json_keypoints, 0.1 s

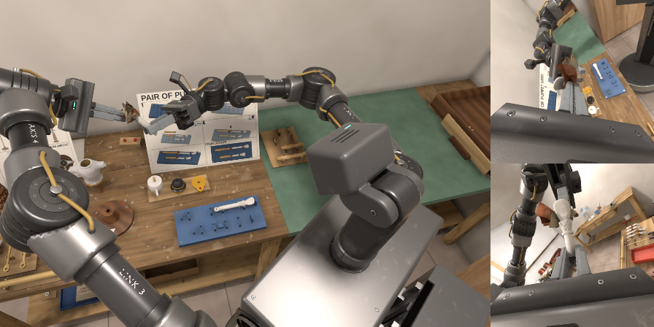R 588 14 424, 1 100 5, 84 2 -54, 14. L 624 61 477, -35 -74 -57, -41 67 -62, 2. Base. Camera 49 292 1047, 38 -47 -80, -73 -68 5
{"right": {"points": [586.5, -106.3, 417.9, 574.0, 13.3, 433.4, 602.3, 13.8, 415.3]}, "left": {"points": [665.8, 150.0, 545.6, 619.9, 67.8, 470.3, 628.7, 53.4, 483.9]}, "base": [0.0, 0.0, 0.000]}

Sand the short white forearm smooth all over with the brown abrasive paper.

{"right": {"points": [587.5, -106.7, 418.1, 580.8, 13.0, 430.2, 597.7, 13.3, 419.5]}, "left": {"points": [663.2, 148.9, 547.9, 617.7, 66.4, 473.0, 625.8, 53.0, 485.5]}, "base": [0.1, 0.0, 0.000]}
